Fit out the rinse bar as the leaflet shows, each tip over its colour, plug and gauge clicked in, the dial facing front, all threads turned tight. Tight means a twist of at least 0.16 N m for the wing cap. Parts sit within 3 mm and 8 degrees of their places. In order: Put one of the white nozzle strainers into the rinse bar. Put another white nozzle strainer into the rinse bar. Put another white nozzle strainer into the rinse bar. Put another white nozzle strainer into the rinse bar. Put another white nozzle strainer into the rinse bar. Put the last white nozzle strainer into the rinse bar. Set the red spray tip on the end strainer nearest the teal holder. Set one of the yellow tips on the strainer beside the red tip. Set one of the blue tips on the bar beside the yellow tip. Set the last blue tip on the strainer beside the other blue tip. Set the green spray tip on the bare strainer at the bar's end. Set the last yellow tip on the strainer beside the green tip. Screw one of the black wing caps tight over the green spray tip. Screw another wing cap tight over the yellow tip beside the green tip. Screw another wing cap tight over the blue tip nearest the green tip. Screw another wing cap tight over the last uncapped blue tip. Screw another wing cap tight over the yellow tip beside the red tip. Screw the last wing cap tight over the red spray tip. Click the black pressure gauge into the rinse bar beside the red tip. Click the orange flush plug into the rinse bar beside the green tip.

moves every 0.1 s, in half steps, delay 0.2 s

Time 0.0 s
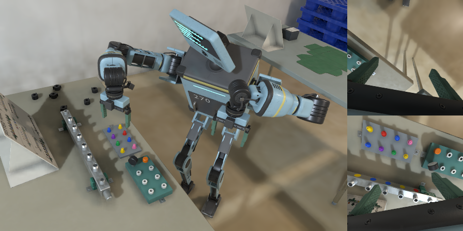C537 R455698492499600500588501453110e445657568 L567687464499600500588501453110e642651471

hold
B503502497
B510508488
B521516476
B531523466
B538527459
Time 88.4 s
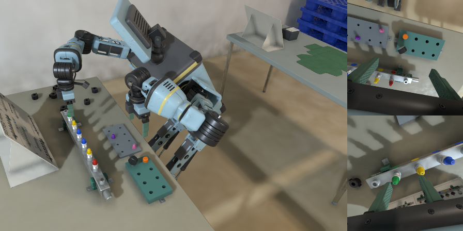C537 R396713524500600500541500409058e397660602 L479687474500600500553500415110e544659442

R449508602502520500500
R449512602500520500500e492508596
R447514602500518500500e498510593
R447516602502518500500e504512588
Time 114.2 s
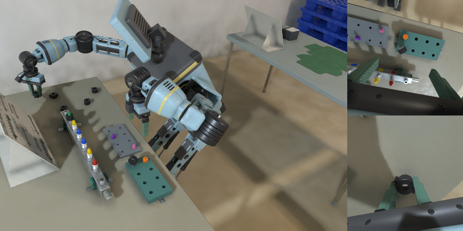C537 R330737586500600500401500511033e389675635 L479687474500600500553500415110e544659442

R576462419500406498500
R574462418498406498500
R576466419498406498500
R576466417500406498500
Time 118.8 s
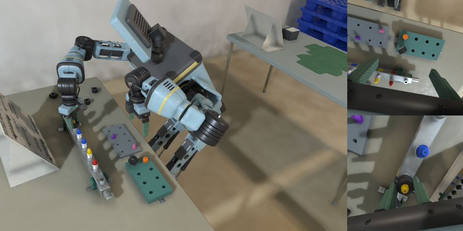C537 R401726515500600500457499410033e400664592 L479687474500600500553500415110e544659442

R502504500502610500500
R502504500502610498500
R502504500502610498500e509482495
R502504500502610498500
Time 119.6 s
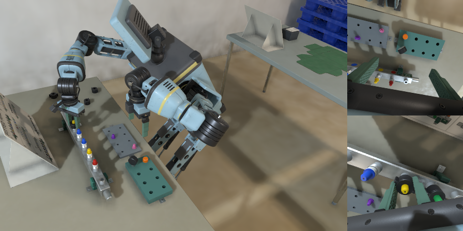C537 R401727515499600500413500549033e403657591 L479687474500600500553500415110e544659442

R502504500502610500500
R502504500500610500500
R502504500502610500500e517478492
R502504500502610498500
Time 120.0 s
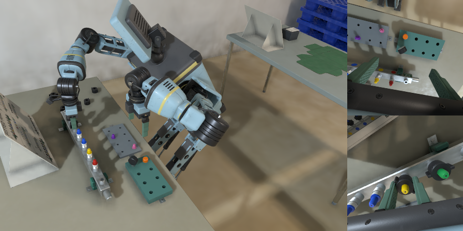C537 R401727515500600500475500597033e405653590 L479687474500600500553500415110e544659442

R502504500502610500500
R502502500502608500500
R502502500502608500500e524476485
R504502499502604498500
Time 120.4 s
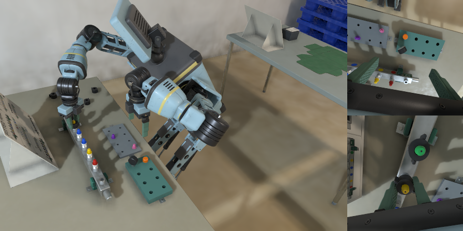C537 R401727515500600500554501584033e409648588 L479687474500600500553500415110e544659442

R502502500502570498500
R502502500502528498525e500504498
R504502499502484498500e477526509
R502502500502450498500e462544517
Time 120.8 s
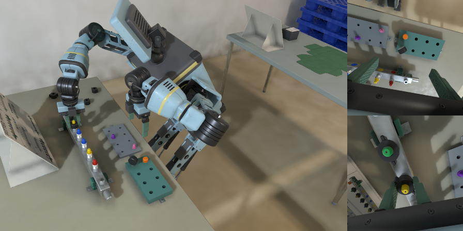C537 R401727515499600499593501538033e413644586 L479687474500600500553500415110e544659442

R496500501500422500500
R496500501498404500500
R500498500498396500500
R500500500500396500500
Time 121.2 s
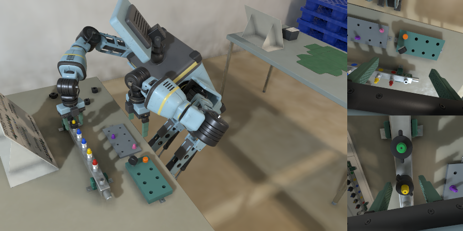C537 R401727515500600500575500566058e407650589 L479687474500600500553500415110e544659442

R500502500500396500500
R500502500498396500500
R500500500498396500500
R500500500500396500500
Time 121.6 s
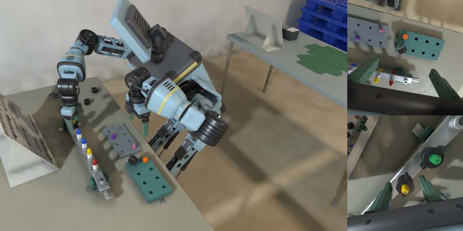C537 R401727515500600500508500600058e404655590 L479687474500600500553500415110e544659442

R500500500500396500500
R500500500498398500500e492514503
R500500500498396500500
R500500500500396500500
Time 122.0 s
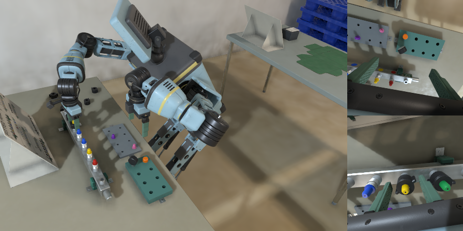C537 R401727515500600500436500577058e402660591 L479687474500600500553500415110e544659442

R500500500500396500500
R500502500500396500500e496510503
R500500500500396498500
R500500500498396498500
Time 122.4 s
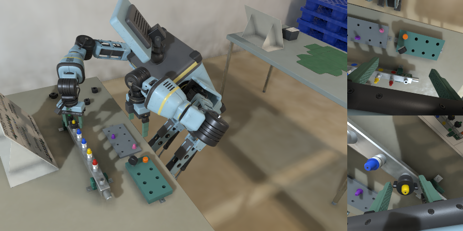C537 R401727515500600500400500500058e400663592 L479687474500600500553500415110e544659442

R500502500498396500500
R500500500500402500469
R500500500500436500500
R500500500500476500500
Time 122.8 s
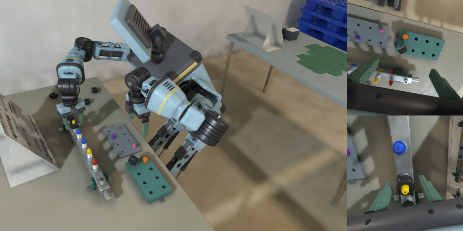C537 R401727515500600500428500430058e399666592 L479687474500600500553500415110e544659442

R500500500500494500500
hold
hold
hold
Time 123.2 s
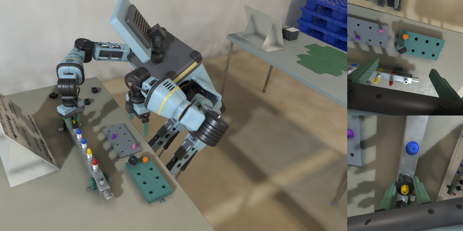C537 R401727515500600500443500418033e399667592 L479687474500600500553500415110e544659442

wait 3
R500500502
hold
hold
R502500502500546500500e502490500
R502500502500592500500
R502500502500610500500
R502500502502612500500e506482501
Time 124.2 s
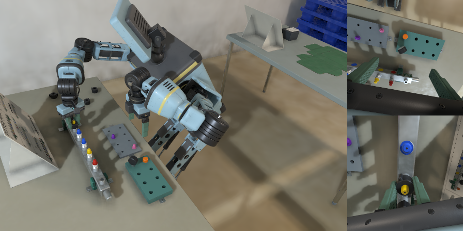C537 R401727515500600500426500432033e399666592 L479687474500600500553500415110e544659442

R502500502502612500500
R502500502502612500500
R502500502502614500500
R502500502502612500500e510478497
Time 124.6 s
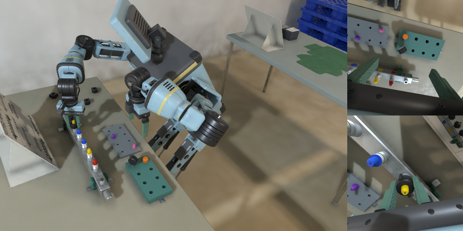C537 R401727515500600499400500497033e400663592 L479687474500600500553500415110e544659442

R502500502502612500500
R504500501502612500500
R504500501502612500500
R504500501502610498500
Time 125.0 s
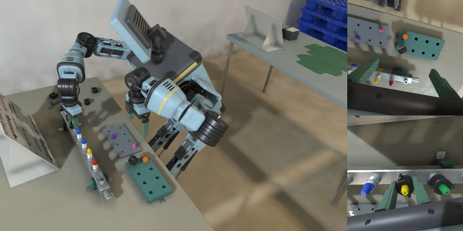C537 R401727515499600500438500579033e402659592 L479687474500600500553500415110e544659442

R504500501502612498500
R504500501502612500500e515474492
R504500501502612500500
R504500499502612500500
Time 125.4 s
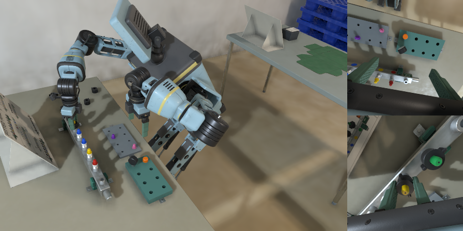C537 R401727515500600500516500599033e403656591 L479687474500600500553500415110e544659442

R504500499502612498500
R504500499502604498500
R504500499502570500500
R504500499502532498526
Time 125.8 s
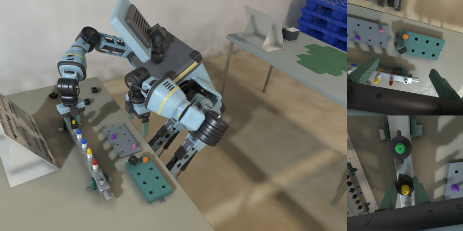C537 R401727515500600500583501556032e407651589 L479687474500600500553500415110e544659442

R504500499502486498500
R502500502500448500500
R498500502500418500500
R498500500500400500500e489518506
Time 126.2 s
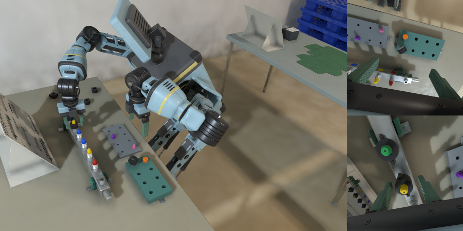C537 R402728515500600500589500546059e408650589 L479687474500600500553500415110e544659442

R500502500498392500500
R500500500498392500500
R500500500500390500500
R500500500500390500500
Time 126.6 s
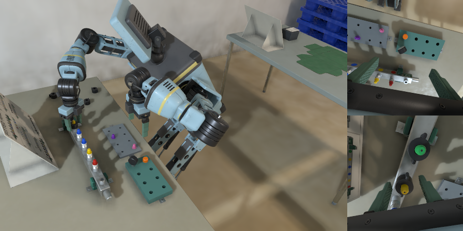C537 R402728515500600500535500594058e405653590 L479687474500600500553500415110e544659442

R500500500498390500500e490516503
R500500500498392500500
R500500500500390500500
R500500500500390500500
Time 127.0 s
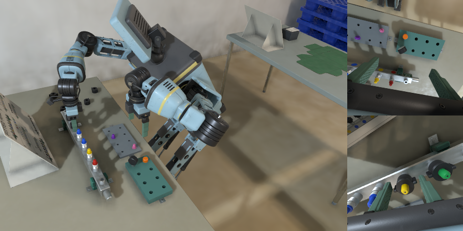C537 R402727515500600500465500594058e402658591 L479687474500600500553500415110e544659442

R500500500498390500500
R500500500498392500500e494512503
R500502500500392500500
R500500500500390500500
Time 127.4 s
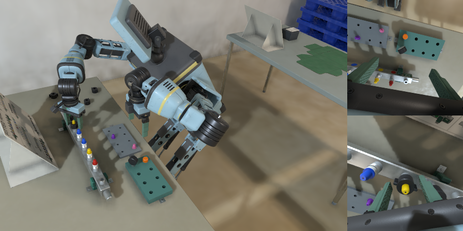C537 R402727515500600500408500538058e400662592 L479687474500600500553500415110e544659442

R498500500500390500500
R498500500500390498500
R500500500500392498500e498508500
R500502500498398500468
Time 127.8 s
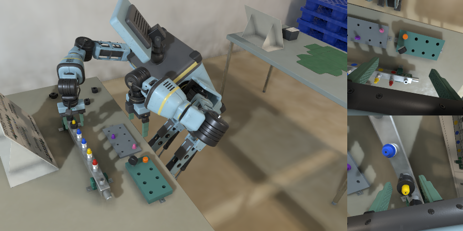C537 R401727515500600500413500450058e399665592 L479687474500600500553500415110e544659442

R502500500498434500500
R500500500500472500500
hold
R500500502
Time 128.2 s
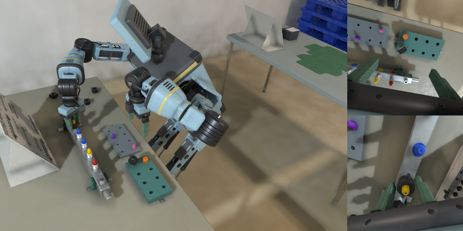C537 R402728515500600499456500410036e399667593 L479687474500600500553500415110e544659442

hold
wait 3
R500500502502546500500
R500500502502592500500
R500500502502610500500
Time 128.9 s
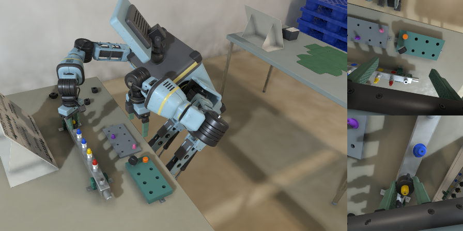C537 R401728515500600499458500409033e399667593 L479687474500600500553500415110e544659442

R500500502502610500500e506482499
R502500502502610500500
R503500504502610500500
R503500504502612498500
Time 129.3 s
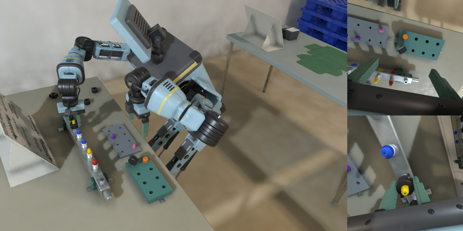C537 R401728514500600499405499470033e399665592 L479687474500600500553500415110e544659442

R503500504504612497500
R503500504504610497500e509480495
R504500503502610498500
R504500501502612498500
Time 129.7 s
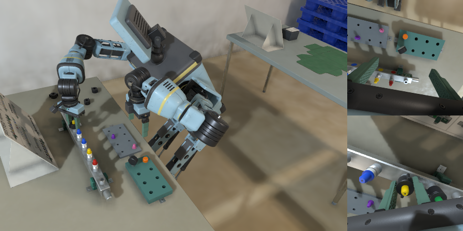C537 R401728515499600499413500549033e400662592 L479687474500600500553500415110e544659442

R504500501502610498500
R504500501502610498500
R504500501502610498500e513476494
R504500501502612498500
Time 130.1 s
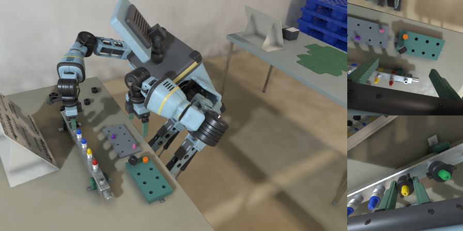C537 R401728515499600500467500594033e402658591 L479687474500600500553500415110e544659442

R506500501502612498500
R506500499502610498500
R502500500502604500504
R500500502502568500500
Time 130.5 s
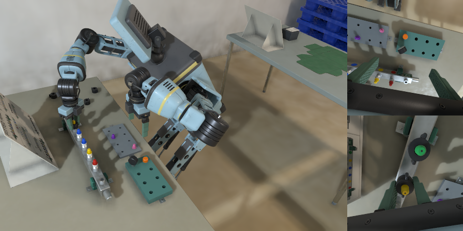C537 R401728515500600499554501584033e405654590 L479687474500600500553500415110e544659442

hold
hold
hold
hold
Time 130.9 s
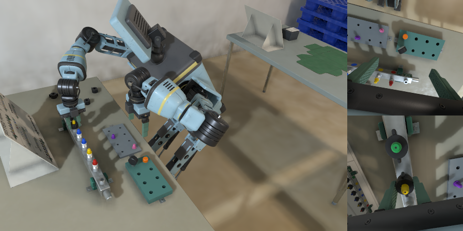C537 R401728514500600500582501558033e407651589 L479687474500600500553500415110e544659442

hold
hold
R500500500500500500500
hold
hold
hold
R500500500500500500525
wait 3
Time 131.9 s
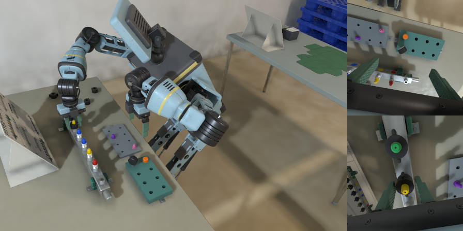C537 R401728514500600500582501558049e407651589 L479687474500600500553500415110e544659442

R500490502
R500468502502496500500
R495450511502490500500
R482450533500484500500
